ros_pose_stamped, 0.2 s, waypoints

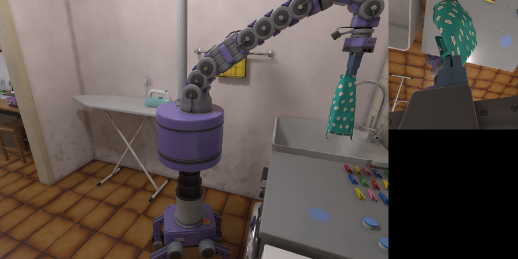R 606 -254 1299, 1 0 -100, -5 -100 0, 2. Base. Camera -92 -1059 1401, 10 92 -37, 99 -10 1
pose: {position: {x: 0.6064, y: -0.2540, z: 1.2992}, orientation: {x: 1.000, y: -0.025, z: 0.004, w: 0.002}}
gripper: {position: 0.0019}
base: {forward: 0.0000, left: 0.0000, turn_left: 0.000}

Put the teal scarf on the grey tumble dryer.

pose: {position: {x: 0.6074, y: -0.2440, z: 1.2892}, orientation: {x: 1.000, y: -0.023, z: 0.004, w: 0.003}}
gripper: {position: 0.0042}
base: {forward: 0.0006, left: 0.0002, turn_left: -0.001}
